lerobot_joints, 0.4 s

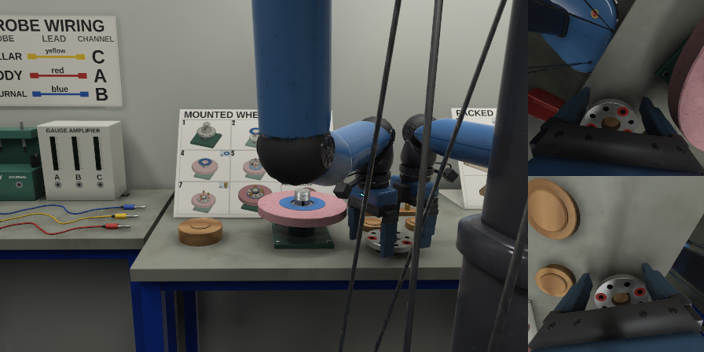R joints -15 -11 103 3 -92 -90, 354 -130 28, -2 6 -100, -97 -25 0, 88. L joints -44 -2 94 2 -89 -31, 327 -32 29, 1 -5 -100, 97 25 0, 88. Torso joints 828. Base. Camera -420 346 379, 95 -19 -25, -20 -98 1
{"right_j1.pos": -14.8, "right_j2.pos": -10.9, "right_j3.pos": 102.6, "right_j4.pos": 3.4, "right_j5.pos": -91.7, "right_j6.pos": -89.8, "right_grip.pos": 94, "left_j1.pos": -44.0, "left_j2.pos": -2.4, "left_j3.pos": 94.4, "left_j4.pos": 1.6, "left_j5.pos": -89.4, "left_j6.pos": -31.2, "left_grip.pos": 93, "t1.pos": 828.0, "forward.pos": 0.0, "left.pos": 0.0, "turn_left.pos": 0.0}

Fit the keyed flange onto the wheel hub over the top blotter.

{"right_j1.pos": -14.8, "right_j2.pos": -11.0, "right_j3.pos": 102.6, "right_j4.pos": 3.4, "right_j5.pos": -91.6, "right_j6.pos": -89.4, "right_grip.pos": 71, "left_j1.pos": -44.4, "left_j2.pos": -2.1, "left_j3.pos": 93.9, "left_j4.pos": 1.4, "left_j5.pos": -89.5, "left_j6.pos": -30.9, "left_grip.pos": 72, "t1.pos": 828.0, "forward.pos": 0.1, "left.pos": 0.1, "turn_left.pos": 0.0}
